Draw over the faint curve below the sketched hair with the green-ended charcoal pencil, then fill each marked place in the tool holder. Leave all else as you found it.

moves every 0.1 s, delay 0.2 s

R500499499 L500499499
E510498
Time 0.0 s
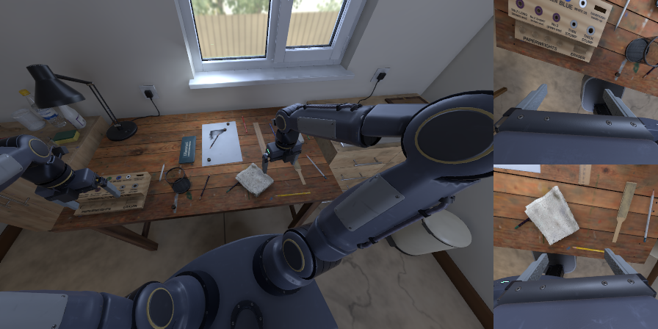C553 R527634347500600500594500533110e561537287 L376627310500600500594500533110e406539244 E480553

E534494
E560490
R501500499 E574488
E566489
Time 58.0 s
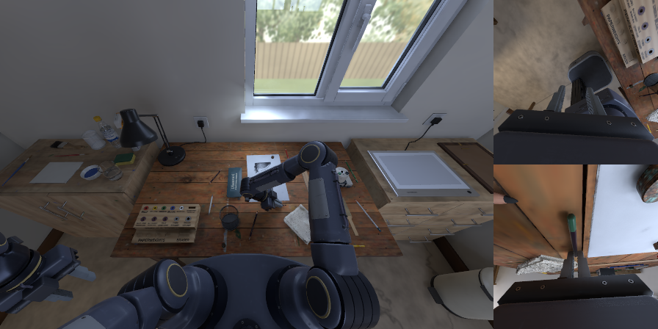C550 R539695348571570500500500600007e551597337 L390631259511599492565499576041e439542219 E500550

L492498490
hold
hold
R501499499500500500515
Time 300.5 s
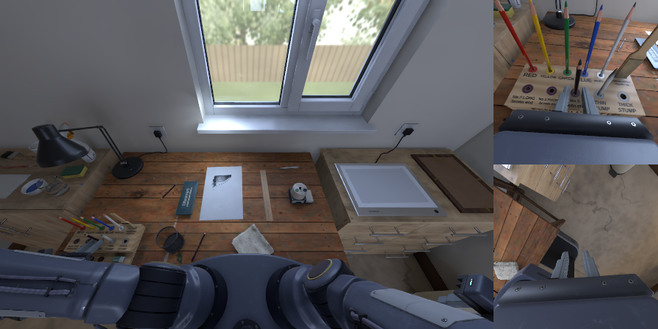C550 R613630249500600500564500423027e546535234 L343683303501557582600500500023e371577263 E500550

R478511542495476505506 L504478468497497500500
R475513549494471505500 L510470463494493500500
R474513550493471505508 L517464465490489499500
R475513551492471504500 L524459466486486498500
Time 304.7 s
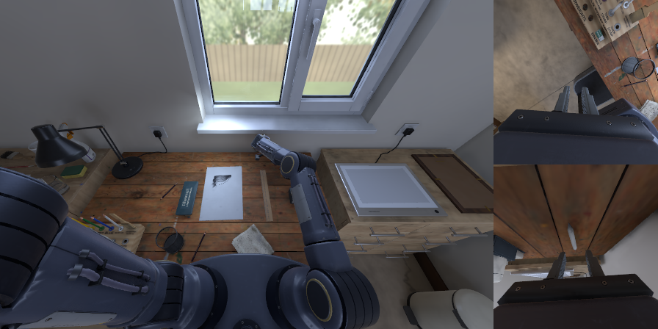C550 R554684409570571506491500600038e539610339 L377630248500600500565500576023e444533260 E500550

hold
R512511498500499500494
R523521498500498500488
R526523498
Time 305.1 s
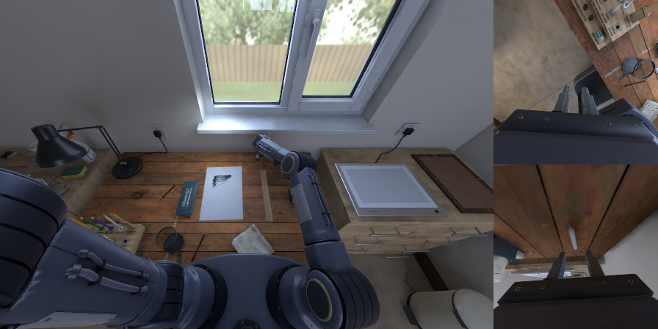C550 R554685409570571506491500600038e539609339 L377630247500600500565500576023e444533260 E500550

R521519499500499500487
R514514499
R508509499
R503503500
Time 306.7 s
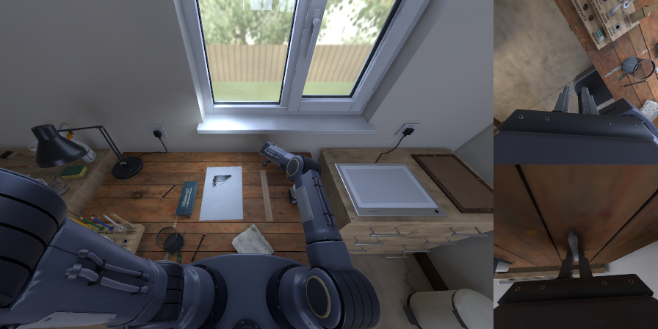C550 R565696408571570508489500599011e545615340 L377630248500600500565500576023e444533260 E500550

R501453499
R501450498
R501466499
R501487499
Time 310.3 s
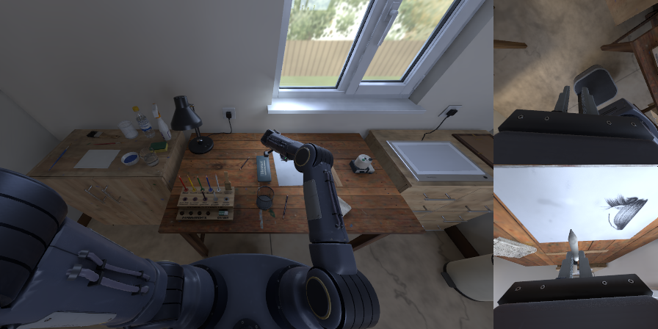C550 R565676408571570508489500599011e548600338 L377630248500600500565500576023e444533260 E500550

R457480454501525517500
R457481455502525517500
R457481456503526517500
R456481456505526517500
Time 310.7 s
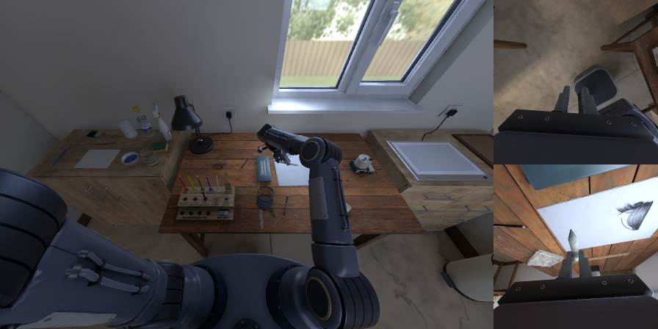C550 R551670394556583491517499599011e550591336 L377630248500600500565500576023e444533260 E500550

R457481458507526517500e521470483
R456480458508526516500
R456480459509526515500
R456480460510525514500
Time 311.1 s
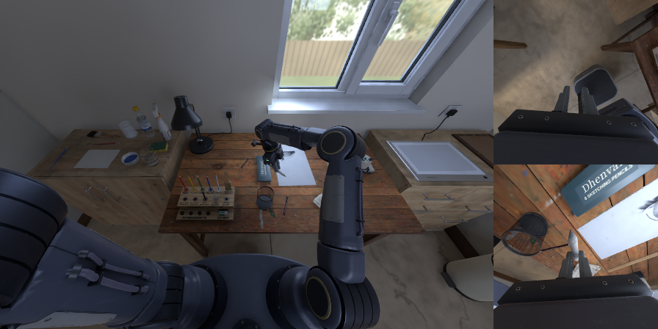C550 R532662376529594483552499585011e557577329 L377630248500600500565500576023e444533260 E500550

R456480461512525513500
R456481462513525512500
R455489467514525510500
R453499474515524509500
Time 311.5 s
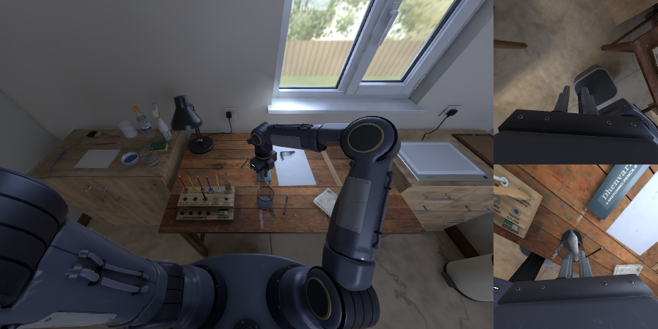C550 R516655362508599492577499564011e562562318 L377630248500600500565500576023e444533260 E500550

R451511482515522507500e469487492
R449519487516521506500e454493497
R450523490517521505500
R453522492517520504500
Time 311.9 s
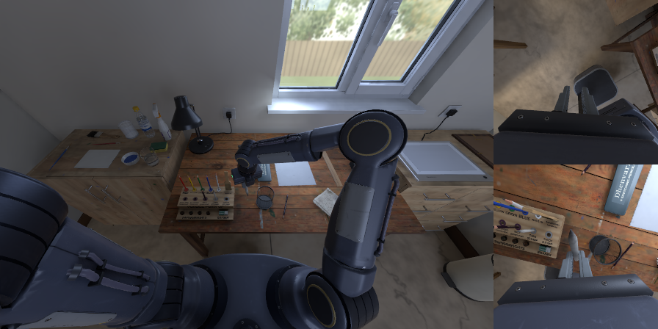C550 R492656350496599516596499529011e553553310 L377630248500600500565500576023e444533261 E500550

R462520498515516503500
R475517506513511502500
R488515513511506501500
R496512516508502500500
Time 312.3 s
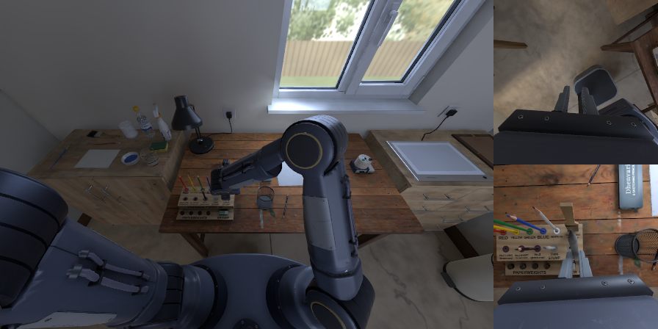C550 R474665349499592539600500504011e526553306 L377630248500600500565500576023e445533261 E500550

R500507513505501500500
R502503507503501500500
R501501503502500500500
hold
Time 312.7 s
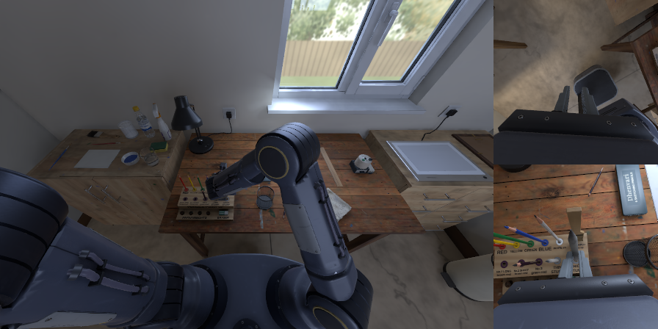C550 R472670354500588548600500500011e514556305 L377630248500600500565500576023e445533261 E500550

hold
hold
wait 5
R500503496505500501500
R499507493510500500500e474503483
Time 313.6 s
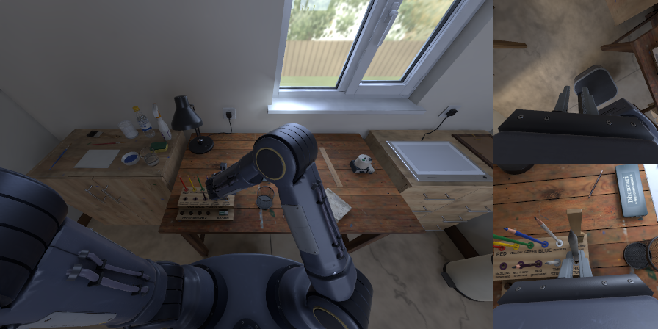C550 R472670355500587550600500500011e513557304 L377630248500600500565500576023e444533261 E500550

R499509492511501500500e470506482
R501508494510501500500e472507483
R501508496509500500500e476508485
R501508496507500500500e480509489
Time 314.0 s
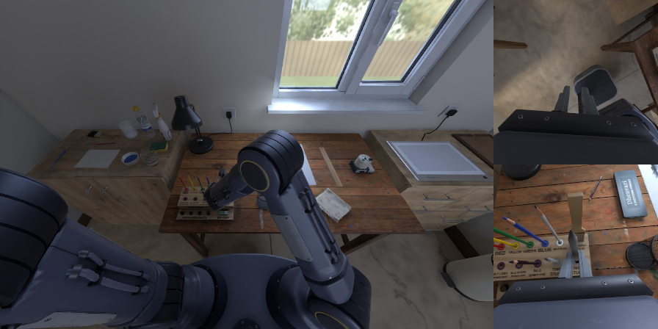C550 R471673353500581559600500499011e505558299 L377630248500600500565500576023e445533261 E500550

R501508496507500500500
R501507496507500500500
R501504497
hold
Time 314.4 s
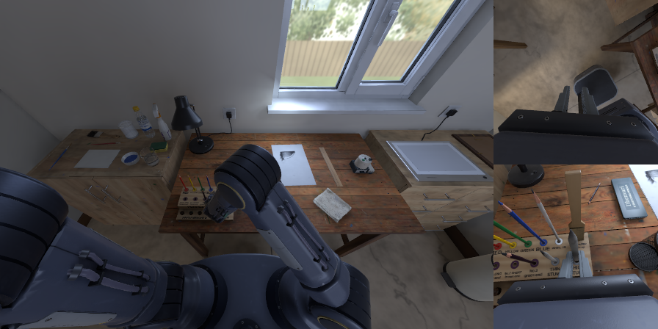C550 R471677351501574568600500500011e496562294 L377630248500600500565500576023e445533261 E500550

hold
hold
hold
R501505499
R501509499
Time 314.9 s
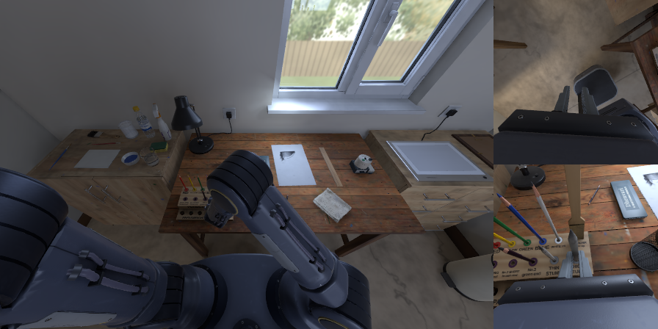C550 R471678351501571570600500499011e493563293 L377630248500600500565500576023e445533261 E500550

R501509500
R500506500500500501516
R501504499
hold
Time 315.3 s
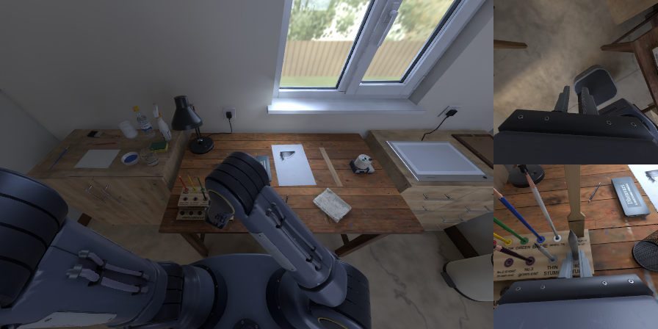C550 R471681351501571570600500499011e492565294 L377630248500600500565500576023e445533261 E500550

hold
hold
hold
hold
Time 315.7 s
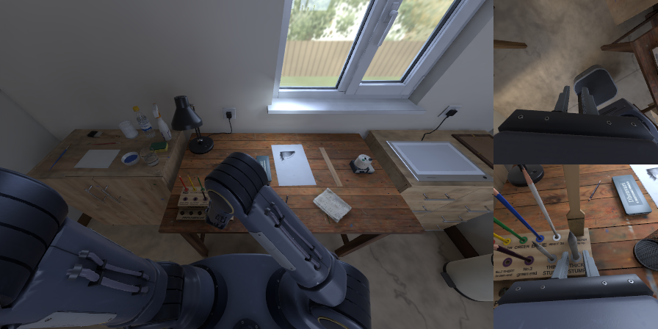C550 R471682351500571570600500499027e492566295 L377630248500600500565500576023e445533261 E500550

hold
hold
R502490485
R505480473498500500504
R515473475493501500500
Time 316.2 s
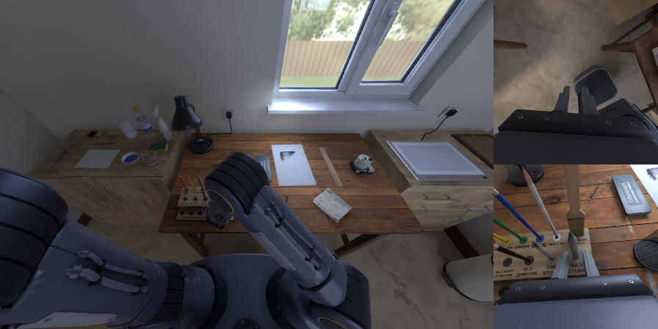C550 R471682351500571570600500499027e492566295 L377630248500600500565500576023e445533261 E500550

R527470485488502500510
R536469495483503500500
R541470501480503500500
R546478506476504501500
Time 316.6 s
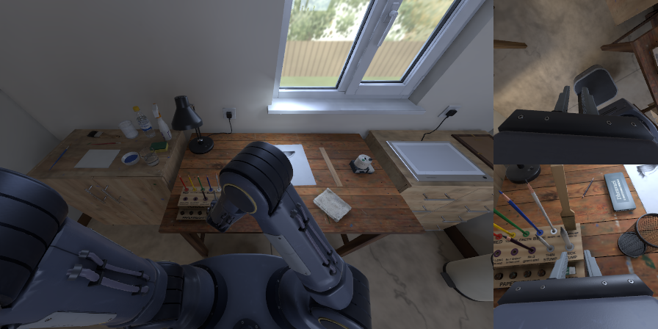C550 R477672342501578563600500498037e503554291 L377630248500600500565500576023e445533261 E500550

R551487508473505502500
R553496510471505502500
R551501510471506502500
R552502510470506504500
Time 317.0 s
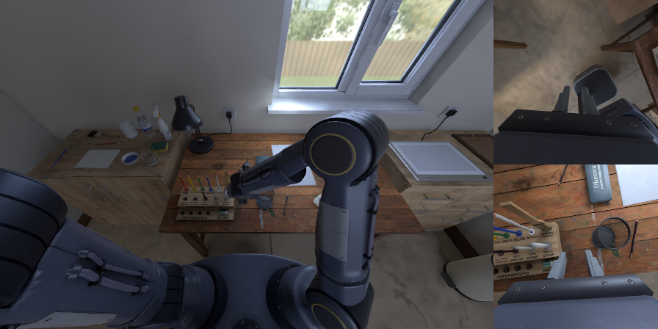C550 R496662343503594533600500492037e537545299 L377630248500600500565500576023e444533261 E500550

R552502509470505505500
R553502510469505506500
R553503510469506506500e533538527
R548509510472506506500e525544530
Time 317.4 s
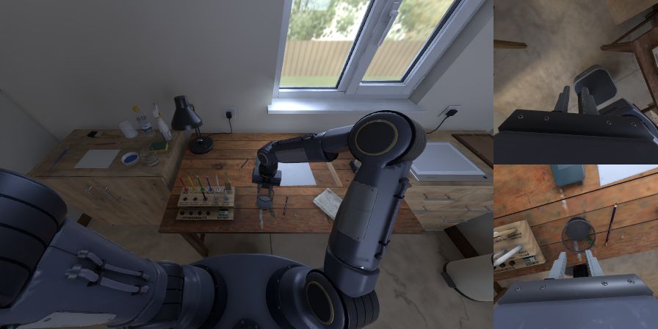C550 R518663348498599490599500483037e561554310 L377630248500600500565500576023e444533261 E500550

R543518511474505506500e518551532
R536530511477504505500
R528538510481504504500
R518536503487503503500
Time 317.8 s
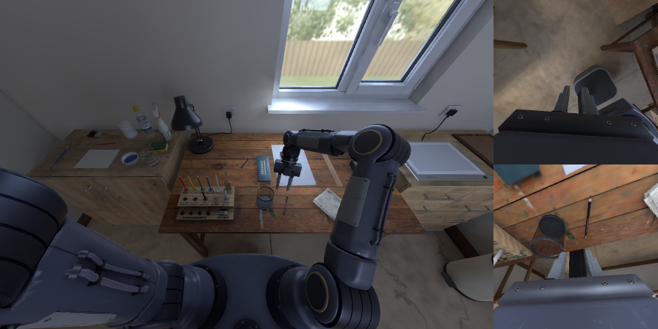C550 R539667353486585450597501475037e573573322 L377630248500600500565500576023e444533261 E500550

R508528496493502501500
R502517494497501500500
R501510495498501500500
R501504498
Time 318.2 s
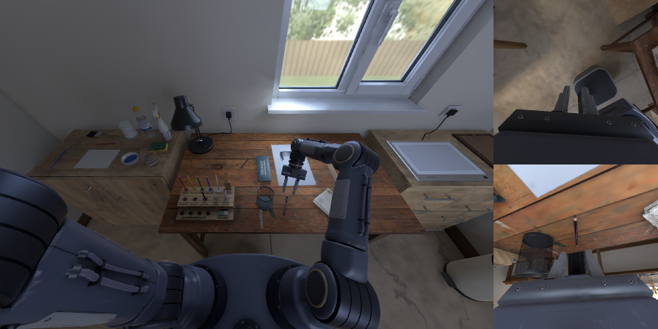C550 R547681354479572434595500470037e574593331 L377630248500600500565500576023e444533260 E500550

R501502499500500500500
hold
hold
R500499499
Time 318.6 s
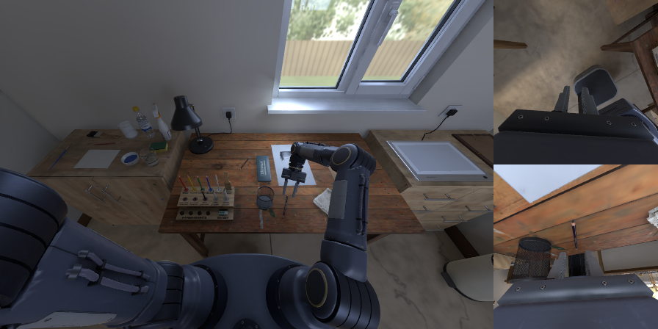C550 R547684354478571433595500469037e574596332 L377630248500600500565500576023e444533260 E500550

hold
R499500498500500500493
R497508490
R494519479500501500486
R493523475
R493519478500500500485
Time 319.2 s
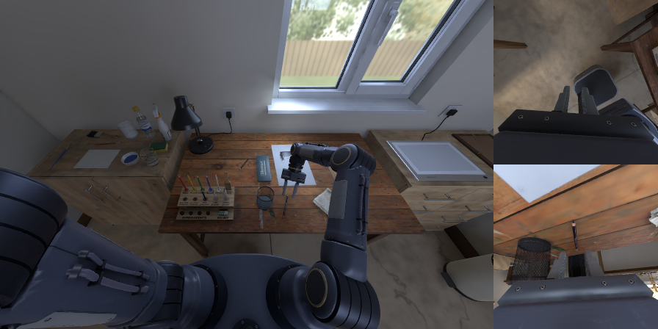C550 R547686352478571433595500469037e575596332 L377630248500600500565500576023e444533260 E500550

R495514484
R498510491
R499506496
hold
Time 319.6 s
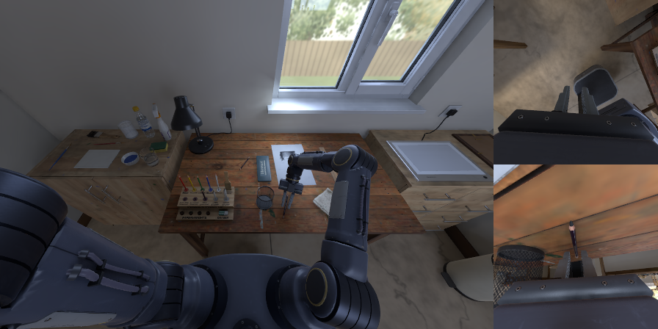C550 R544694343478570433595500469021e576597332 L377630248500600500565500576023e444533260 E500550

R500499499501500500479
hold
hold
hold
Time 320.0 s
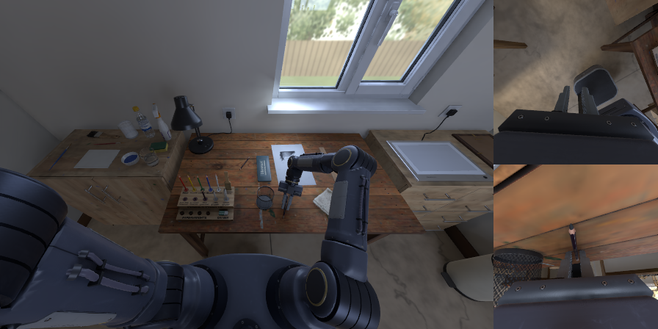C550 R544696342478571433595500469008e576597332 L377630248500600500565500576023e444533260 E500550

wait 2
R499488499
R497475498501500500500
R489465494504499499500e501467488
R480461490507498498500e498459484
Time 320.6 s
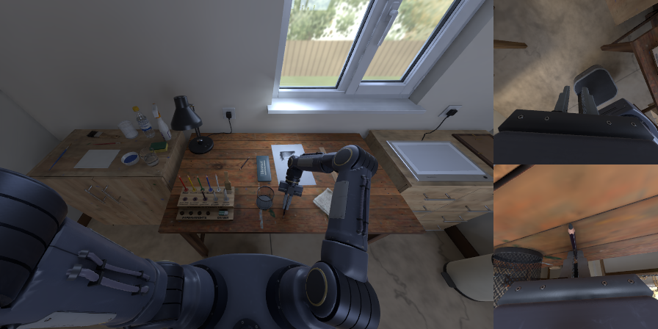C550 R544694342478571433595500469007e576595331 L377630248500600500565500576023e444533260 E500550

R472458486510498497500
R467459484512498496500
R464458482513497496500
R464458483513497497500
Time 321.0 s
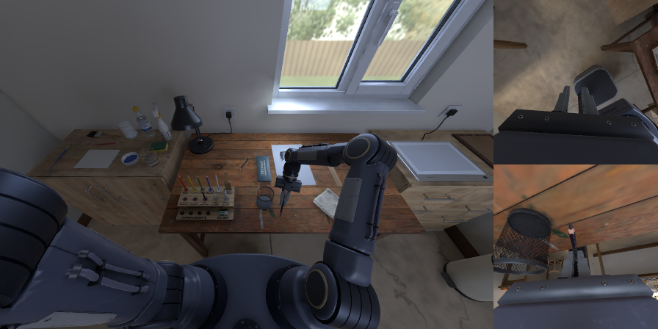C550 R536678339482578440596500471007e575578324 L377630248500600500565500576023e444533260 E500550

R464458483513497497500
R463458483513497497500
R463458483513497497500
R464458483513497497500
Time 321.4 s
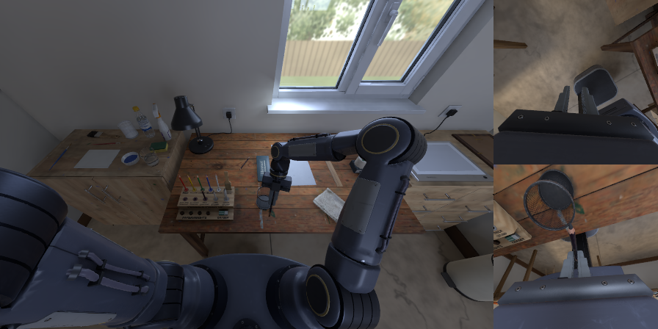C550 R520660332489589457597500475007e567558312 L377630248500600500565500576023e444533261 E500550

R465458483513497497500
R464458483513496498500
R463462486513496498500
R462471490512497498500
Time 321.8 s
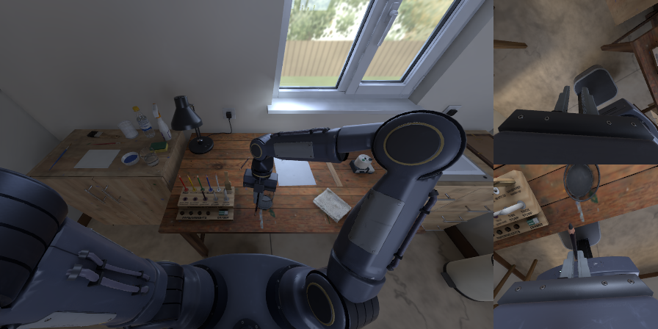C550 R504642325495597475598500480007e560545298 L377630248500600500565500576023e444533261 E500550

R458488499512497498500e475499504
R455507507511497499500
R451519514511497499500
R450526518511497499500
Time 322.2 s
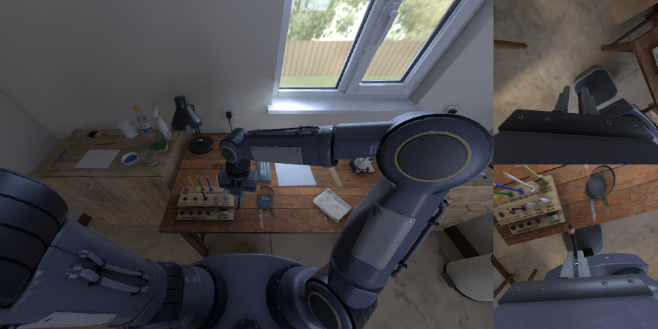C550 R487630321500600494599499485007e552542293 L377630248500600500565500576023e444533261 E500550

R449529519511496500500
R450529519511496500500
R451528519511497500500
R451527518511497500500
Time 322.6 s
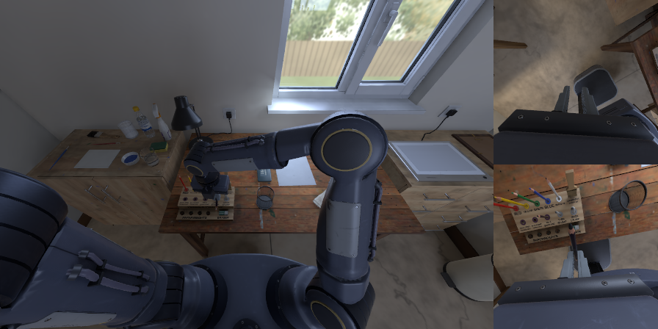C550 R465640328502600509599499490007e532547301 L377630248500600500565500576023e444533261 E500550

R451527518511497500500
R450528519511496500500e450534501
R451528520511496500500e453538500
R453527520511497501500
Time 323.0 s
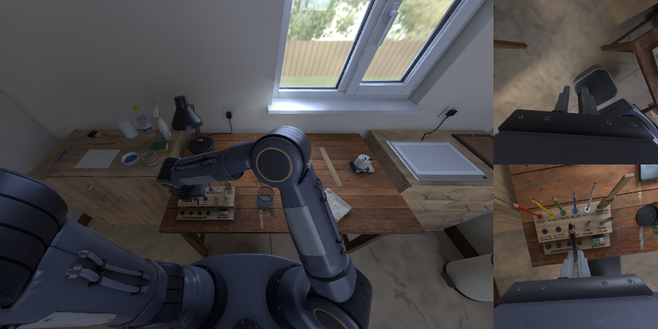C550 R443652336502597525600499494007e509558303 L377630248500600500565500576023e445533261 E500550

R463524521511498501500
R474522522510498500500
R487517522509498500500
R497512520508499501500
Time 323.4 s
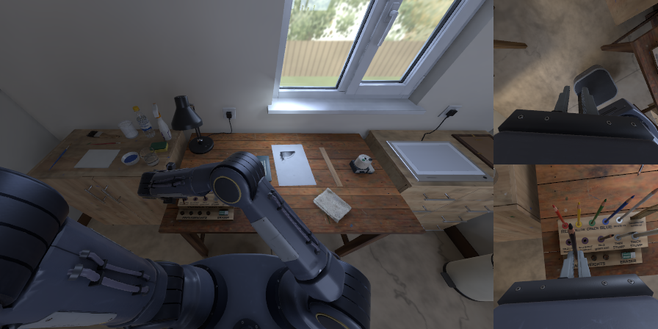C550 R424664345501592540600500498007e490574302 L377630248500600500565500576023e445533261 E500550

R501507515505500501500
R501504508503500500500
R501502504
hold
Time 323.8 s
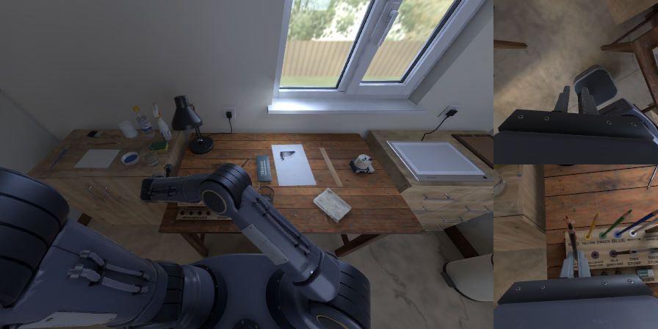C550 R420670353500587549600500500007e485581301 L378630248500600500565500576023e445533261 E500550

hold
hold
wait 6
R501503499
R502506499
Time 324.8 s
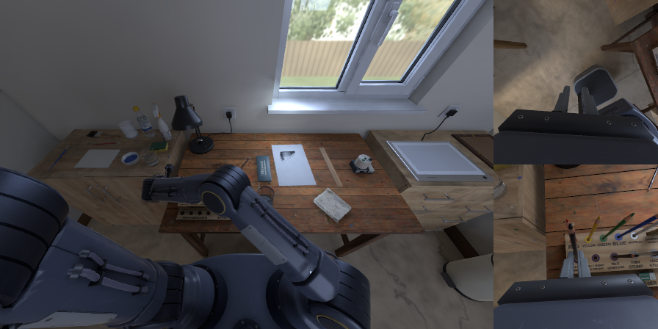C550 R420671354500587550600500500007e485582301 L378630248500600500565500576023e445533261 E500550

R502505500
R501503500
hold
R501501500
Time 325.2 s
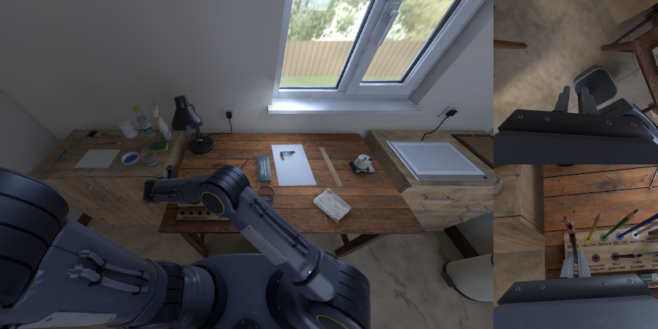C550 R420673354500587550600500500007e484583301 L378630248500600500565500576023e445533261 E500550

hold
R501501500501500500500
R501501498504500500500
R501501496507500500500
